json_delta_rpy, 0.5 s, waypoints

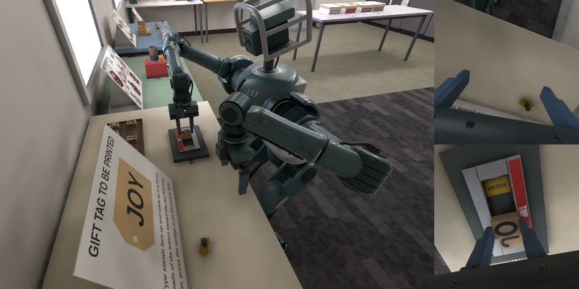R 351 -60 898, 0 0 -100, 99 -11 0, 39. L 312 328 982, 0 0 -100, 0 100 0, 110. Base. Camera 524 775 1463, -28 -75 -60, -93 36 -1

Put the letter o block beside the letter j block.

{"right": {"position": {"x": 0.3, "y": -2.2, "z": -11.7}, "grip": 0.28}, "left": {"position": {"x": -0.1, "y": 0.0, "z": 0.0}}, "base": {"forward": -0.1, "left": 0.0, "turn_left": 0.0}}
